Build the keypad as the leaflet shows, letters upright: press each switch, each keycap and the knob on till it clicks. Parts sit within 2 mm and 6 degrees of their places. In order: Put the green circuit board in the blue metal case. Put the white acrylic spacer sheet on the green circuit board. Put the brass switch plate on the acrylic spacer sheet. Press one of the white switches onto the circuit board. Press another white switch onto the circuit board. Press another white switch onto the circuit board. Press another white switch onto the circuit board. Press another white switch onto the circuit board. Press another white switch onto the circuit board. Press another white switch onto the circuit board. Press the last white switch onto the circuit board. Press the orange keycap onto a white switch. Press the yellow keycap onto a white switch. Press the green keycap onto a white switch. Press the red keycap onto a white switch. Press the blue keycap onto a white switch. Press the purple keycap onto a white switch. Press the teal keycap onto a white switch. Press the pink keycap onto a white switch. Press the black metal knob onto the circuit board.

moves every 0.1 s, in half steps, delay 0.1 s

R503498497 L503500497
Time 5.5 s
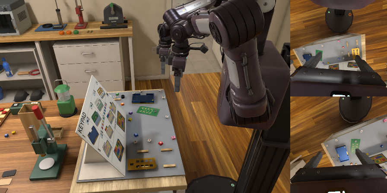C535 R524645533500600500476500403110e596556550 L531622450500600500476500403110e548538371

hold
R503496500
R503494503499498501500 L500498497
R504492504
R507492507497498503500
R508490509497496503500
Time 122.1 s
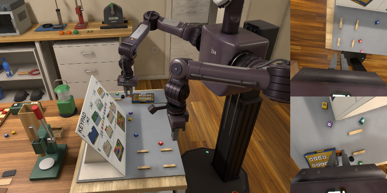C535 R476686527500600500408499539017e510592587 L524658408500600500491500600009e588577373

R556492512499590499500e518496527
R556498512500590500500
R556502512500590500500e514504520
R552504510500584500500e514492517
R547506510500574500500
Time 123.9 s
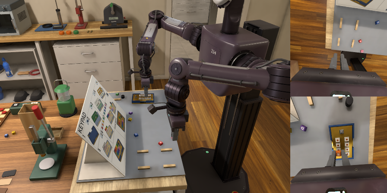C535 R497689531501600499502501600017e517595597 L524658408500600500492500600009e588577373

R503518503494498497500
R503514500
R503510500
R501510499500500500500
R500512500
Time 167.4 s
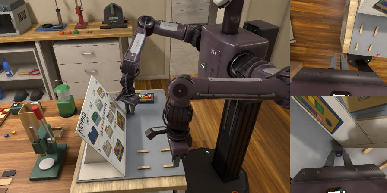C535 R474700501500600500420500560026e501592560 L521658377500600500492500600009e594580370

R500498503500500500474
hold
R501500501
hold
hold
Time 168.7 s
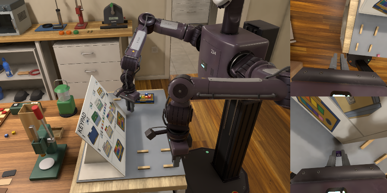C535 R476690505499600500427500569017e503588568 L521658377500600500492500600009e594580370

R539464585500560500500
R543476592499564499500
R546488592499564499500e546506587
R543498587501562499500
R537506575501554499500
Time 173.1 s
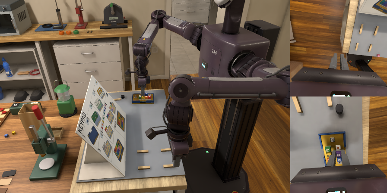C535 R492693539500600500503500600017e520595601 L521658377500600500492500600009e594580370

hold
hold
hold
hold
hold
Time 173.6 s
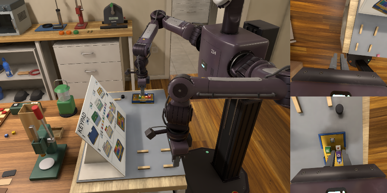C535 R492693539500600500503500600022e520595601 L521658377500600500491500600009e594580370

hold
R501482501
R497466497500504500504
R478464486500514497500
R454468470500524492500e465476456
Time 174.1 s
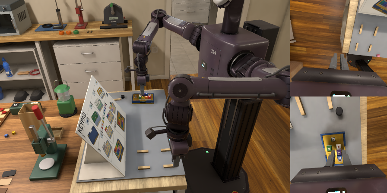C535 R489688538501600500508500600022e520593600 L521658377500600500492500600009e594580370

R433476457499534487500e451476433
R417484447497544489500
R414490444496546487500
R414492444493546487500
R411496444493546490500
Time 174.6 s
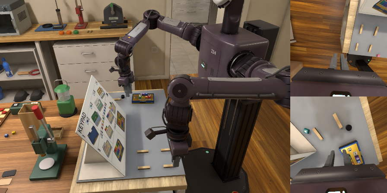C535 R467683523512599494546500589026e507591580 L521658377500600500492500600009e594580370

R413502445493546490500
R417506447492542491500
R425510453492538494500
R444512466493530496500
R462514478496520499500
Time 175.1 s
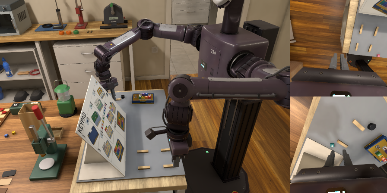C535 R446686509517597482575500566026e499599556 L521658377500600500492500600009e595580370

R482512490497510500500
R496508499
R500504503
hold
hold
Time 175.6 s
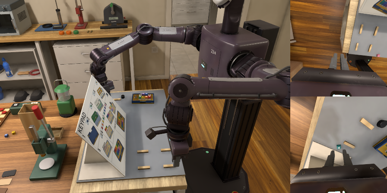C535 R443688507516597480578500562026e499601552 L521658377500600500492500600009e595580370

hold
R503498503500502500500
R504502501
R509520497500498500500
R511540494500496500500
R511546492
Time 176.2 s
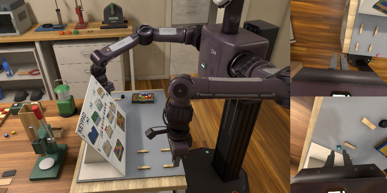C535 R444693506516597480578500563026e498604551 L521658377500600500492500600009e595580370

R510540493
R509526497
R506512500
R504502501
R504500501
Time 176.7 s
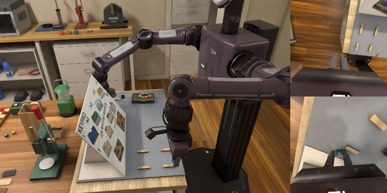C535 R445699505516597480578500563026e498607550 L521658377500600500492500600009e595580370

R504500501500500500474
hold
hold
hold
hold
hold
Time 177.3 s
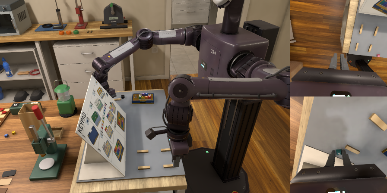C535 R445699505516597480578500563017e498607550 L521658377500600500492500600009e595580370

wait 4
R504498504
R506498506
hold
R504498501
hold
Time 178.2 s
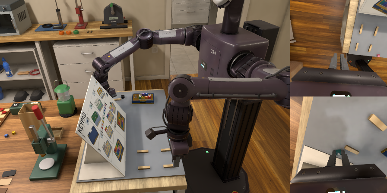C535 R445699505516597480578500563017e498607551 L521658377500600500492500600009e595580370

R503496503
R499480507
R498464513500496500500
R515450527500486500500e498462521
R539446546500474500500
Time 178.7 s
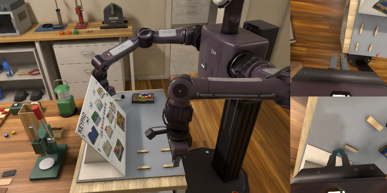C535 R444694506517597481576500565017e499602554 L521658377500600500492500600009e595580370

R570452563500462500500
R597466570499454499500
R611480570499452499500
R617488568500452497500e536478582
R618496563501452499500e540482575
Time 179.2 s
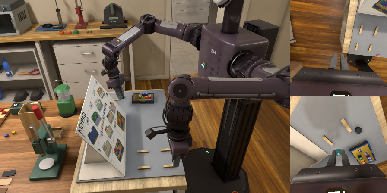C535 R468684524522597488545501589017e507592581 L521658377500600500492500600009e594580370

R617502559501454499500e540490567
R611506553500460497500
R600510545500466497500
R579514532500474500500
R556516518500484500500
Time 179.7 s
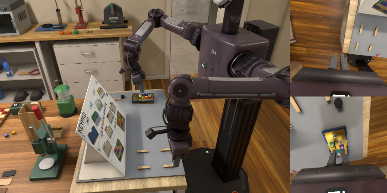C535 R499686538525597498506501600017e518593598 L521658377500600500492500600009e594580370

R534512506501492499500
R518506502
hold
R501500501
hold
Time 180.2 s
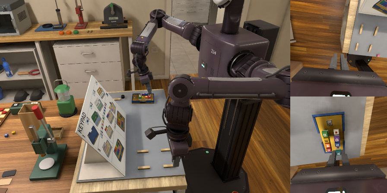C535 R503688539526597499503500600017e519594599 L521658377500600500492500600009e594580370

hold
hold
hold
hold
R500500500
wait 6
R503508500499500496500
R504518499500500492500
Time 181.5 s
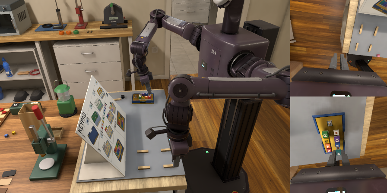C535 R503689539528596499503500600017e518594599 L521658377500600500492500600009e594580370

R503520500
R503514500
R501512501
R504512501
R503514500
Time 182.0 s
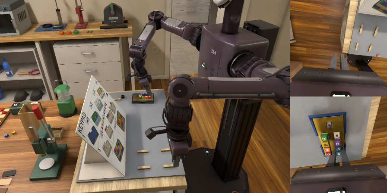C535 R503693539529596500503500600017e517595597 L521658377500600500492500600009e594580370

R503518500
hold
hold
R504518501
hold
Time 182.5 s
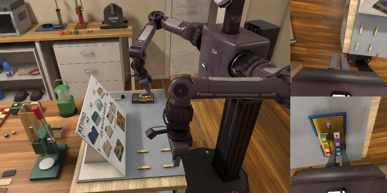C535 R503693539530596500503499600017e516595596 L521658377500600500492500600009e594580370

R504518501500500500510
R504510501
R504500501497500500505
hold
R503500500500500500500
